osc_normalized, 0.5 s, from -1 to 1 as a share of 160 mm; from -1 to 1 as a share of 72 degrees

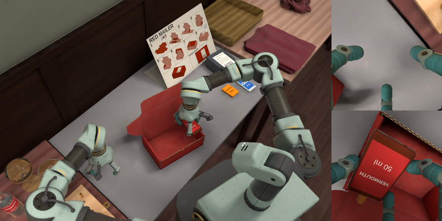R 473 -118 123, 0 -1 -100, -1 100 -1, 64, tips 0 -48 147, 30 19 146, -29 20 146. L 480 278 134, 0 0 -100, -3 100 0, 72, tips 0 44 147, 38 -22 147, -38 -22 147. Base. Camera -65 337 1185, 50 -32 -81, -54 -84 0

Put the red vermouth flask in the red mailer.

[0.040, 0.484, -0.235, 0.000, 0.000, 0.000, 0.32, 0.000, 0.000, 0.000, 0.000, 0.000, 0.000, 0.000, 0.000, 0.000, 0.001, 0.002, -0.001, 0.000, 0.000, 0.000, -0.02, 0.000, 0.000, 0.000, 0.000, 0.000, 0.000, 0.000, 0.000, 0.000, 0.000, 0.000, 0.000]
